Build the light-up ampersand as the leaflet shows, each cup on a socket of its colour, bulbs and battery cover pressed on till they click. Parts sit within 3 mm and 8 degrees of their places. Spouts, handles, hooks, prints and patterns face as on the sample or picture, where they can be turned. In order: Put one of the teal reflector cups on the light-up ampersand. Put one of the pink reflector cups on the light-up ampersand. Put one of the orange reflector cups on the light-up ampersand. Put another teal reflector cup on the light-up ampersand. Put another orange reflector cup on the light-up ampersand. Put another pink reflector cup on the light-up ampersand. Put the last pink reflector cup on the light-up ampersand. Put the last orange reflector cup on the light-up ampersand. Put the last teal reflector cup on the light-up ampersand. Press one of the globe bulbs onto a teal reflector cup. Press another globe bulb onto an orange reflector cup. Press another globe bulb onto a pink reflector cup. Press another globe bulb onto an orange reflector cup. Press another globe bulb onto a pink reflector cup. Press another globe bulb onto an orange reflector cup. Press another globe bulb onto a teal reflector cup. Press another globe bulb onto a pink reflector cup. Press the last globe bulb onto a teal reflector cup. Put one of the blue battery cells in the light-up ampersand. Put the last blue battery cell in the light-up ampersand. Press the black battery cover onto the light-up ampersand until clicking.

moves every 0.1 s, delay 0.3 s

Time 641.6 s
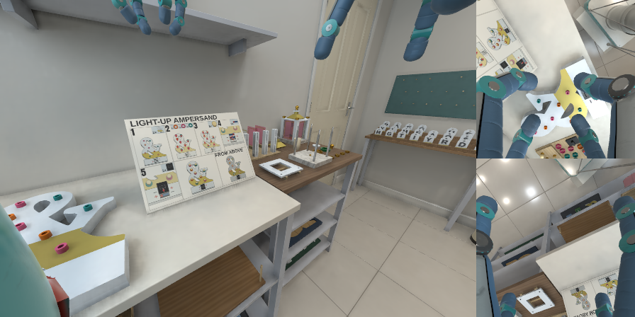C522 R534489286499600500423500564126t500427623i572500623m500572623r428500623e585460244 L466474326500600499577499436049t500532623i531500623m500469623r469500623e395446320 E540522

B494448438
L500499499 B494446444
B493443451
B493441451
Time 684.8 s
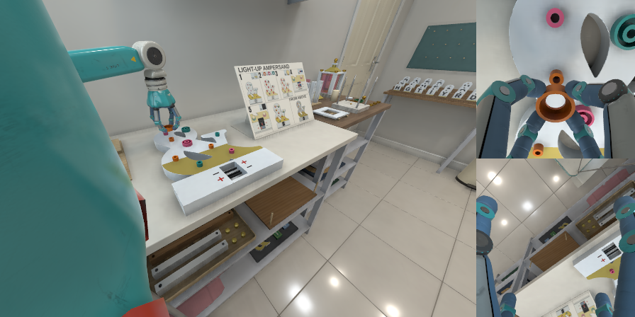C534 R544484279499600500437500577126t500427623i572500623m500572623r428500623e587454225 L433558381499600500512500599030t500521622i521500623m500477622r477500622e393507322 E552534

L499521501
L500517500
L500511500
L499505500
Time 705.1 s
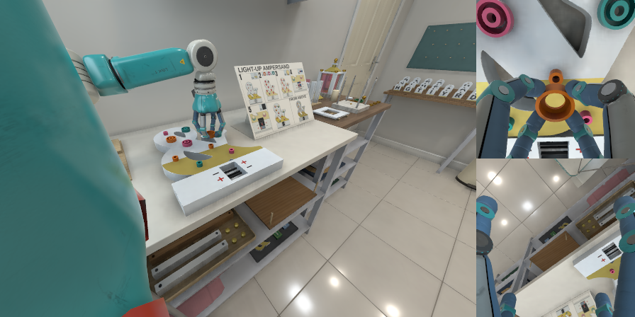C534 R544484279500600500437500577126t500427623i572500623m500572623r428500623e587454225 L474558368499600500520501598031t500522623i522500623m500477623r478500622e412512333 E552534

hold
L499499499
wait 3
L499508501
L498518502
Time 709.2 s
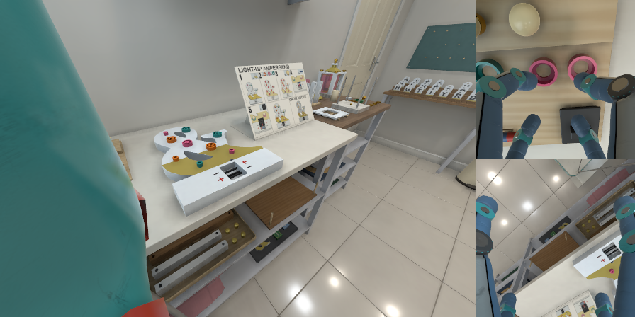C534 R544484279500600500437500577126t500427623i572500623m500572623r428500623e587454225 L382563351500600500519500598049t500532623i532500623m500469623r468500623e368498281 E552534

L500499500
L500501500t500496500i496500500m500504500r504500500
L500508501500498500500t500497499i496500499m500504499r504500499
L500516501500496500500t500494498i490500497m500509497r509500497
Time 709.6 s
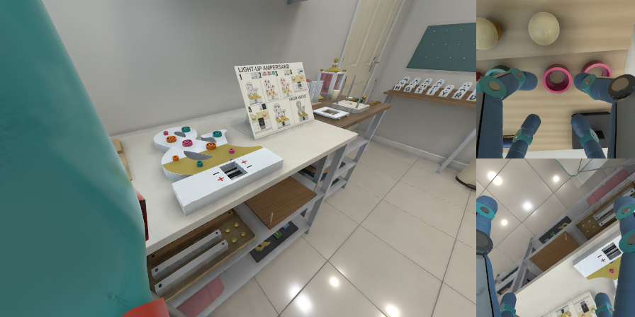C534 R544484279499600500437500577126t500427623i572500623m500572623r428500623e587454225 L379564350500600500519500598049t500532623i532500623m500469623r468500623e369500280 E552534

L500520501500495500500t500499500i499500500m500501500r501500500
L500520501500496500500t500497499i495500499m500504499r504500499
L500516500500497500500t500500502i502500502m500498502r498500502
L500510500t500499500i497500500m500502500r502500500
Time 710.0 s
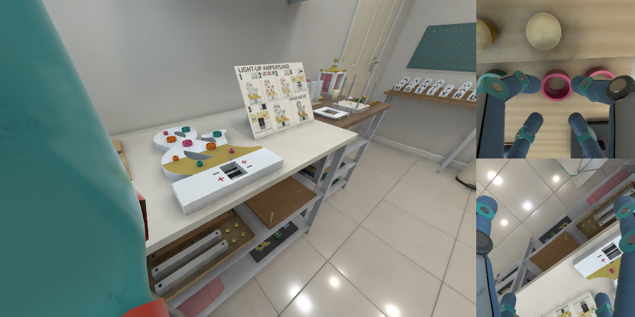C534 R544484279500600500437500577126t500427623i572500623m500572623r428500623e587454225 L378569350500600499516501599039t500527622i526500622m500474621r474500621e370502280 E552534

L500505500t500502501i502500501m500498501r498500501
Lt500501501
Lt500501501
hold
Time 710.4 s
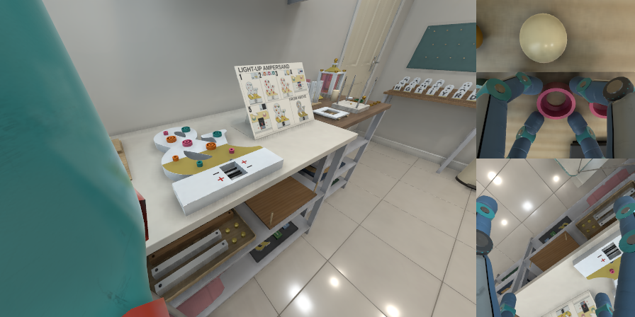C534 R544484279500600500437500577126t500427623i572500623m500572623r428500623e587454225 L379576350500600499512501599038t500526623i525500623m500475622r474500622e372506281 E552534

Lt500495499i496500500m500503500r503500500
L499499499t500494499m500504500r504500500
L499500499
L500500500t500499500i499500500m500500501r501500500
Lt500497499i494500498m500505498r505500498
L500499500t500493497i489500496m500511496r510500496
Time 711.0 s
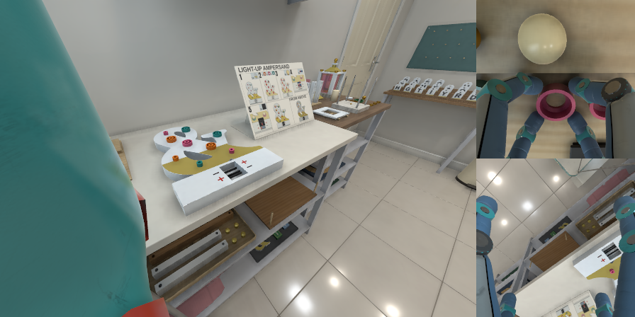C534 R544484279500600500437500577126t500427623i572500623m500572623r428500623e587454225 L379576350500600499512501599036t500524623i524500623m500475623r475500623e372506281 E552534

L500497500t500491496i486500494m500514494r513500495
L500490500i488500495
L501481500m500512495
L504471503
L508464507
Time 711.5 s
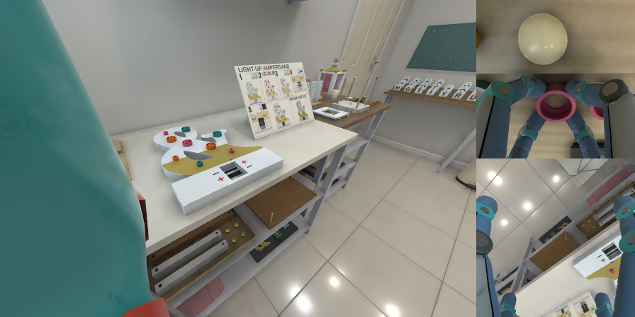C534 R544484279500600500437500577126t500427623i572500623m500572623r428500623e587454225 L379576350500600499512501599031t500522622i521500622m500477622r477500622e372506281 E552534

L518464516e500491518
L528468526
L535478533
L538488536
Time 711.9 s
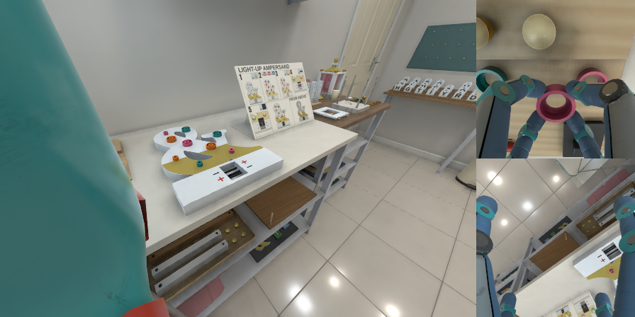C534 R544484279500600500437500577126t500427623i572500623m500572623r428500623e587454225 L380565352500600500512500599031t500522622i521500622m500478622r477500622e370501282 E552534

L539494537
L539497538
L539499537e527506542
L539499537501500500500e530506540
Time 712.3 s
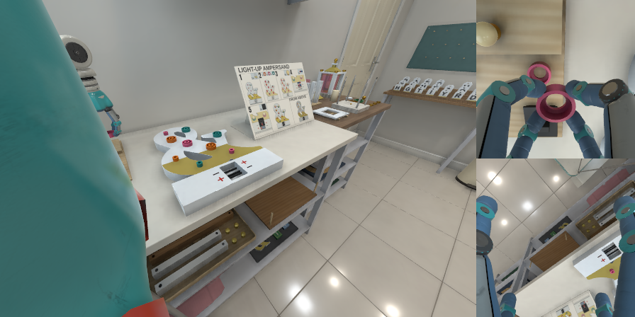C534 R544484279500600500437500577126t500427623i572500623m500572623r428500623e587454225 L394556366500600499512501599031t500522622i521500622m500478622r477500622e373500298 E552534

L536500535e531504537
L531501531e529502531
L524504524e525504523
L516505516
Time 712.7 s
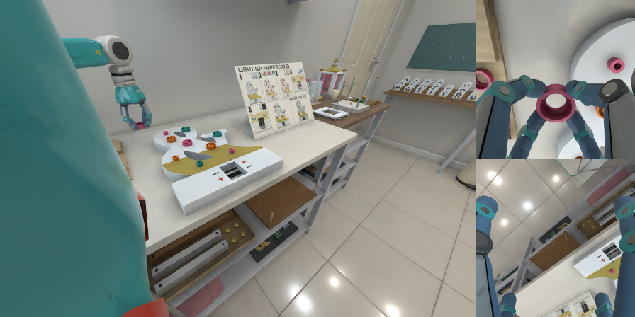C534 R544484279500600500437500577126t500427623i572500623m500572623r428500623e587454225 L411556382500600499512501599031t500522622i521500622m500478622r477500622e384501316 E552534

L508503507
hold
hold
hold
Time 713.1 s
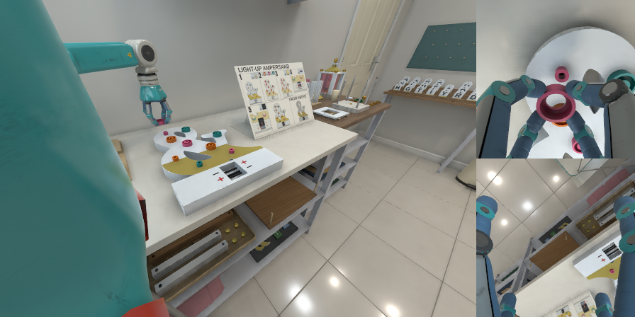C534 R544484279499600500437500577126t500427623i572500623m500572623r428500623e587454225 L422558393499600499513501599031t500522622i521500622m500478622r477500622e395502327 E552534

L500499500
L499504501
L497514503502500501500
L497520503503500502500
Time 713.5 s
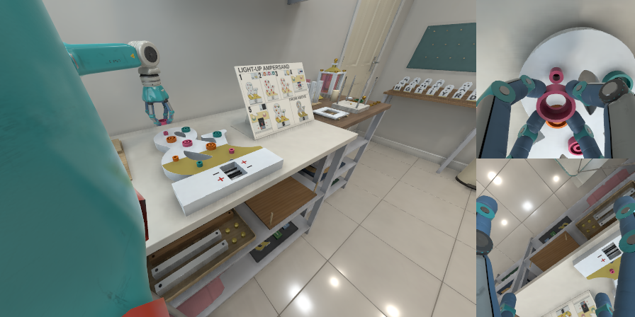C534 R544484279500600500437500577126t500427623i572500623m500572623r428500623e587454225 L423558394499600500513501599031t500522622i521500622m500478622r477500622e396502327 E552534

L498522502503500502500
L499519501
L499515500501500500500
L500508500
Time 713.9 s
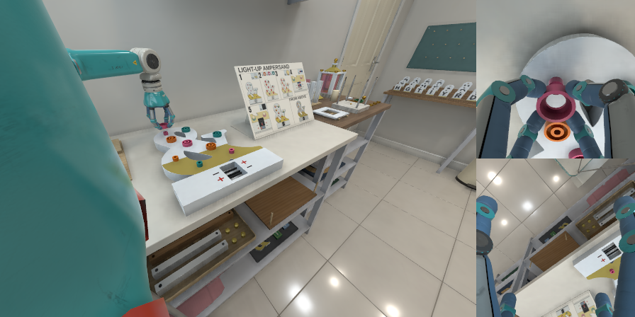C534 R544484279499600500437500577126t500427623i572500623m500572623r428500623e587454225 L422563395498600502513499599031t500522622i521500622m500478622r477500622e397504327 E552534

L499503500
hold
hold
hold
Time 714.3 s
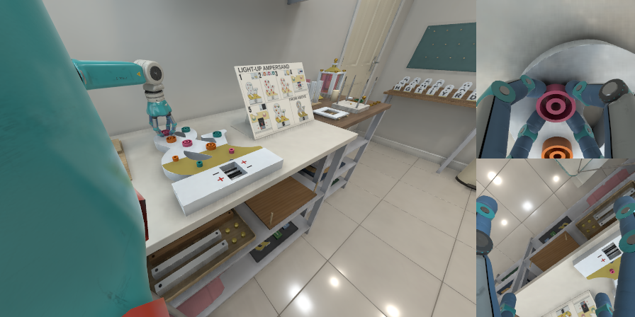C534 R544484279499600500437500577126t500427623i572500623m500572623r428500623e587454225 L422570395497600503513497599031t500522622i521500622m500478622r477500622e398507326 E552534

Lt500496499i494500498m500506498r506500498
Lt500501500i499500500m500501500r501500500
Lt500502500i502500500m500498500r499500500
L499498499t500503500i503500500m500497500r497500500
L499492499t500503500i504500500m500496500r496500500
